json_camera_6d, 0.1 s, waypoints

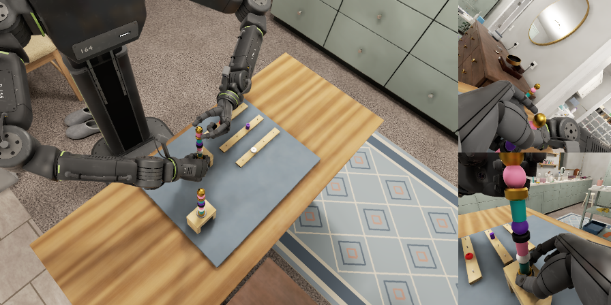R -85 21 916, 8 -18 98, 98 20 -4, 7, tips 23 23 104, 22 48 104, 5 38 52, -8 36 47, -18 35 43. L -74 -61 799, -84 44 -31, -53 -75 39, 18, tips 12 -18 105, 12 -62 106, 6 -37 62, -8 -34 55, -18 -33 50. Base. Camera 892, 7 -49 -87
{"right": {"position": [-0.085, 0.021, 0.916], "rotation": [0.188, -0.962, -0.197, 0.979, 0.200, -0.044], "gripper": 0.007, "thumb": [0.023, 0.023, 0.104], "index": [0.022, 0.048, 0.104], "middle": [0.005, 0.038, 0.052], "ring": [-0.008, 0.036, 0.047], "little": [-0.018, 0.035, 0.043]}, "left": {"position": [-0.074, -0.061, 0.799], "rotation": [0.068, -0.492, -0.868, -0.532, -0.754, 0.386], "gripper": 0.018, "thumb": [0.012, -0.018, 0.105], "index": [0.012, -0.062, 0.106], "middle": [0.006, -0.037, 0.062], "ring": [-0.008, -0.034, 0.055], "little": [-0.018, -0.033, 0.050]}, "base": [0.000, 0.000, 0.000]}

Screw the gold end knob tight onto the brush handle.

{"right": {"position": [-0.085, 0.024, 0.925], "rotation": [0.189, -0.964, -0.188, 0.979, 0.201, -0.046], "gripper": 0.000, "thumb": [0.015, 0.045, 0.096], "index": [0.016, 0.031, 0.097], "middle": [0.005, 0.038, 0.052], "ring": [-0.008, 0.036, 0.047], "little": [-0.017, 0.034, 0.044]}, "left": {"position": [-0.073, -0.059, 0.799], "rotation": [0.069, -0.492, -0.868, -0.532, -0.754, 0.385], "gripper": 0.016, "thumb": [0.012, -0.021, 0.105], "index": [0.012, -0.057, 0.106], "middle": [0.006, -0.037, 0.062], "ring": [-0.008, -0.034, 0.055], "little": [-0.018, -0.033, 0.049]}, "base": [0.000, 0.000, 0.000]}
